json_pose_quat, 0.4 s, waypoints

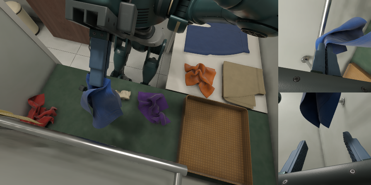R 483 85 1002, 17 77 62, 98 -22 0, 69. L 511 139 1334, 77 16 -62, -61 -12 -79, 2. Base. Camera 577 235 1530, -34 -11 -93, -41 91 5
{"right": {"position": [0.483, 0.085, 1.002], "rotation": [0.562, -0.341, -0.275, -0.702], "gripper": 0.069}, "left": {"position": [0.511, 0.139, 1.334], "rotation": [0.340, -0.694, 0.572, -0.275], "gripper": 0.002}, "base": [0.000, 0.000, 0.000]}

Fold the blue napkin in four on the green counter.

{"right": {"position": [0.485, 0.079, 1.007], "rotation": [0.564, -0.332, -0.268, -0.707]}, "left": {"position": [0.513, 0.135, 1.337], "rotation": [0.357, -0.724, 0.531, -0.256], "gripper": 0.000}}
